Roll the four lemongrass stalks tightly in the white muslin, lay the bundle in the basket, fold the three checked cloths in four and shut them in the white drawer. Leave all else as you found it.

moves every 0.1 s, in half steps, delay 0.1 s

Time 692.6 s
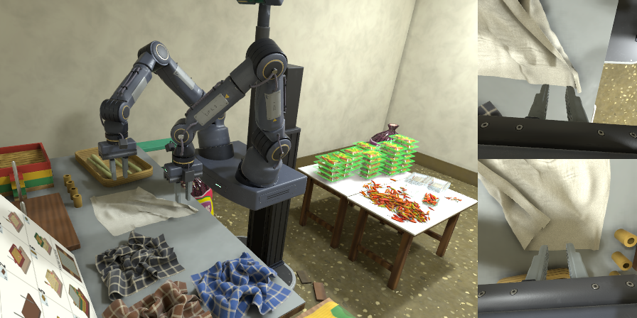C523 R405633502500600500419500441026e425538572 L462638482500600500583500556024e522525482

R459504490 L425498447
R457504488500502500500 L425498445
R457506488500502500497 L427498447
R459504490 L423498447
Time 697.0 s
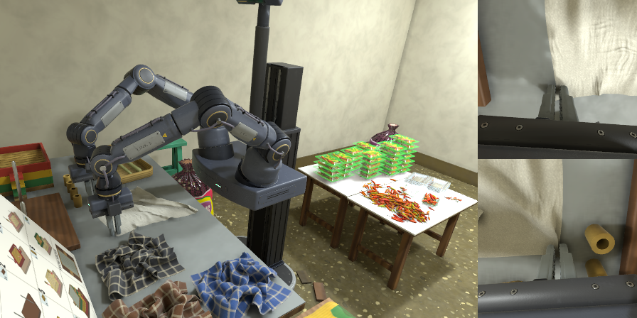C523 R385651498504600503418505443007e414558561 L420651451504600503583495556006e487556468

hold
hold
R504504502500500500497 L504504500500500500497
R504496502500500502500 L506496503
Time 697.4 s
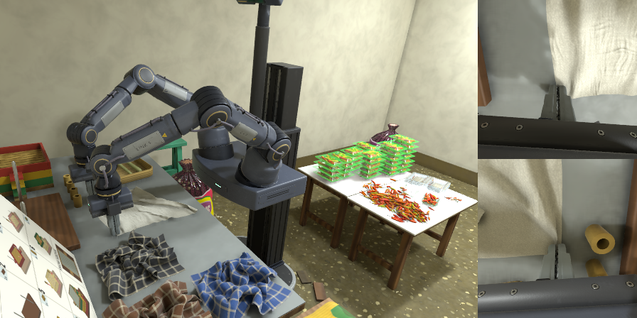C523 R385651498505600503418505443002e414558561 L420651451504600503583495556002e487556468

R506482505 L508482503500500502500
R510460505498500504504 L510462505498500504504
R513444507497500506500 L513446507497500506500
R517436510497500506500 L517436510497500508500
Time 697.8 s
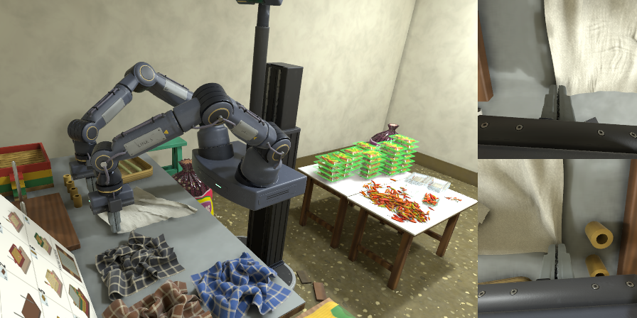C523 R385648498503600502418504443002e415555563 L420647452504600502583496556001e489553469

R519434514497500506500 L521436512497500506500
R524438518495500506500 L525438516495498506500
R528442521495500506500 L528442521495498506500
R532446521495498506500 L532444521495498506500
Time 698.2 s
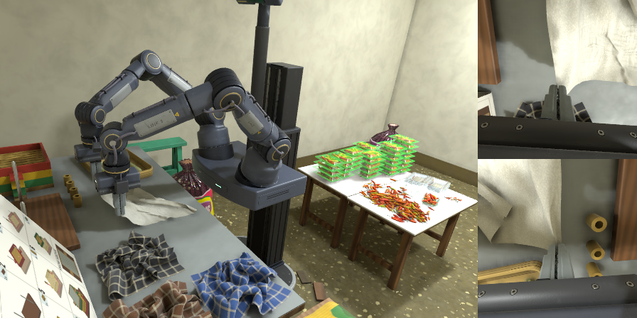C523 R389634501499600499418499443002e419545570 L424634454499600499582501557001e497543472

R534446521497498506500 L534446521497498506500
R534446523497498506500 L534446523497498506500
R534446523497498506500 L534448523495500506500
R534446523495498506500 L534448523495500506500
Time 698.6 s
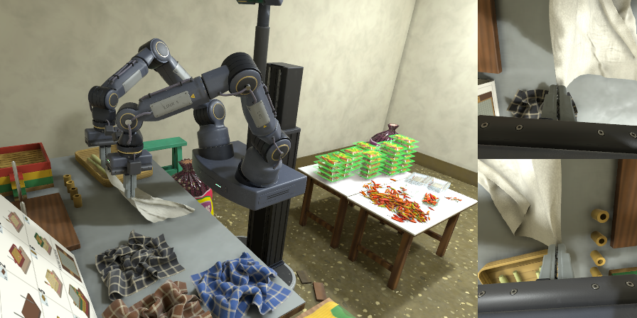C523 R395622506495600496418494443002e425535578 L430622459495600497581506558001e507533476

R534446523495498506500 L534446523497498506500
R534444525495498506500 L536444523497498506500
R534446523497500506500 L536446523495498506500
R534446523497500506500 L536448523495498506500
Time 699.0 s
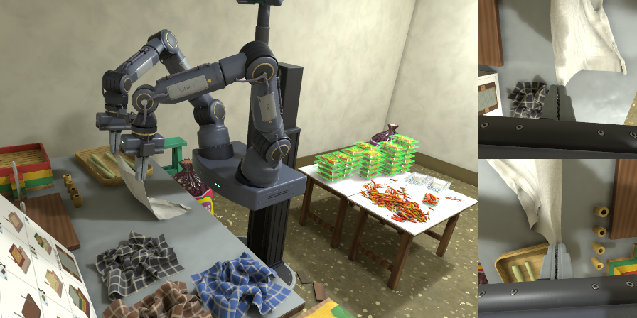C523 R401611511491599493420488442002e432527587 L437610464490599493581512558001e518526482

R534446523497498506500 L534448523496498504500
R534446523495498506500 L534446523498498504500
R534446523495498506500 L534446523497498506500
R536448523497498506500 L538448524497500506500
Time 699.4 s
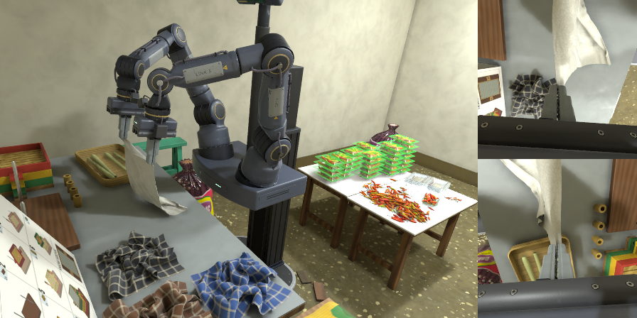C523 R408599516487599490421483441002e438522596 L443599469487599490579516559001e529521488

R540450526498498504500 L540452526495500506500
R544458528498500504500 L544458528
R545462532 L545462532
R549466535 L551464535
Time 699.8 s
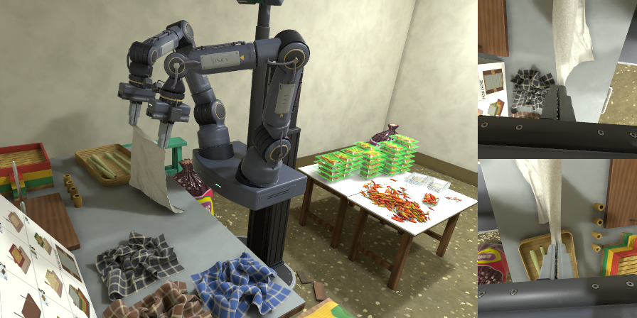C523 R415589521483598487422479441002e445519605 L451589474483598488578521559001e540518493

R551468535 L551468535
R553470535 L553470535
R553470535 L551472535
R551470535 L551470535
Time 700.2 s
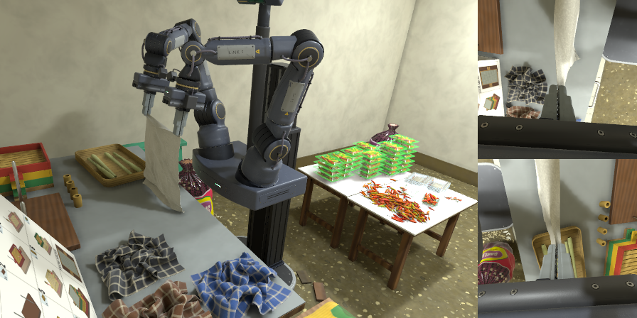C523 R425581529483598487422479441002e451517614 L461581482483598487578521559001e551518499

R551470535 L551470535
R541476530 L543476530
R530484521 L532484521
R519492510 L519492510
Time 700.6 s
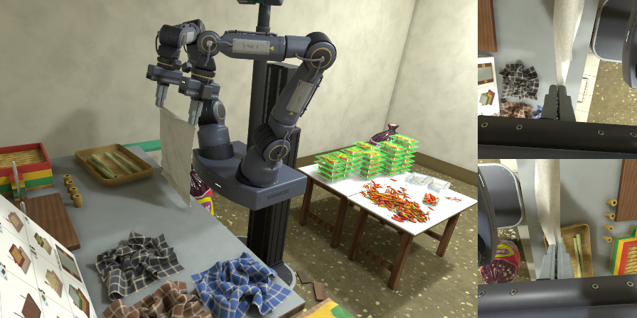C523 R434575536483598487422479441002e455517622 L470575489483598488578521559001e561519503

hold
hold
hold
hold
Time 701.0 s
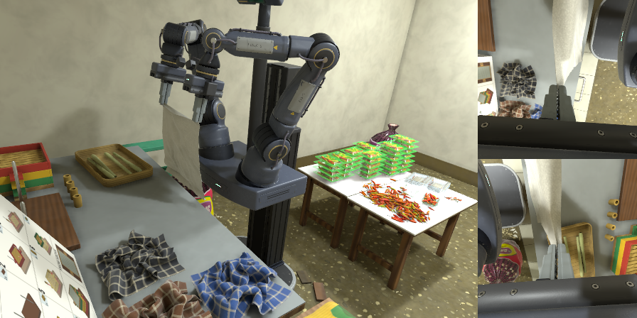C523 R436574537483598487422479441002e456517623 L472574490484598488578520559001e563519504

hold
hold
hold
hold
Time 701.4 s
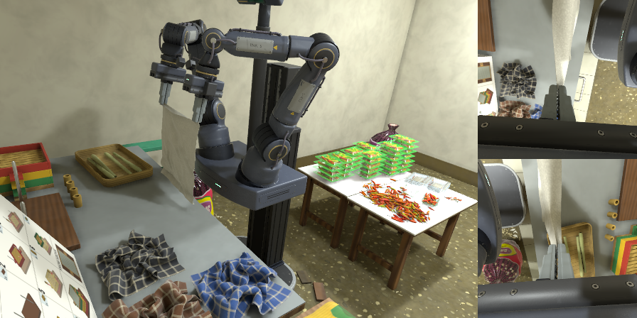C523 R436574537483598487422479441002e456517623 L472574490484598488578520559001e563519504

hold
hold
hold
hold
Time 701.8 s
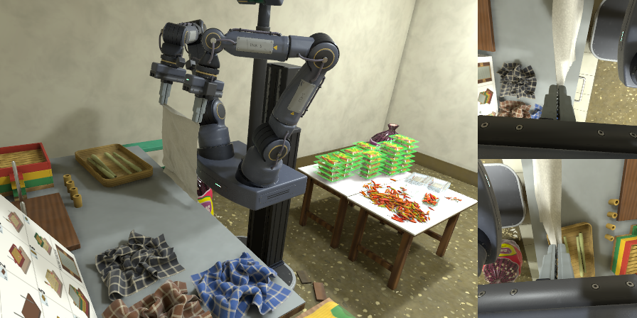C523 R436574537483598487422479441002e456517623 L472574490484598488578520559001e563519504

hold
hold
hold
hold
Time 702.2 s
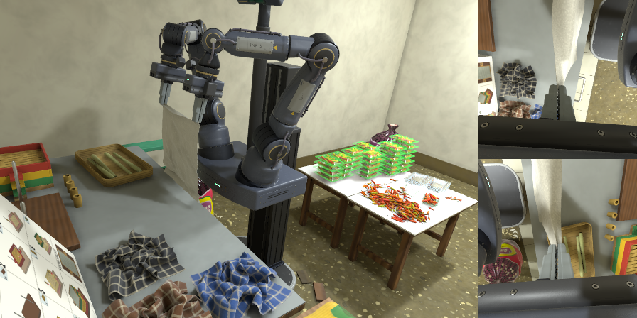C523 R436574537483598487422479441002e456517623 L472574490484598488578520559001e563519504

hold
hold
hold
hold
